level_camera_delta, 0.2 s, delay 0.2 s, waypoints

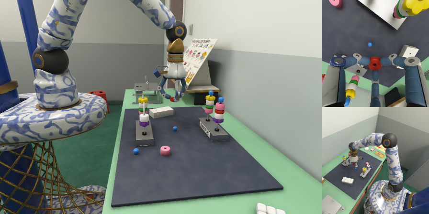R 56 216 675, 1 100 0, -17 0 99, 27, tips 0 -22 132, 18 10 132, -18 11 132. Base. Camera 353, 1 35 94, 100 -2 0

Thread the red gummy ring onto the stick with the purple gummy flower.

R434466431500495501486t500504498i495497497m506496497 B500500500
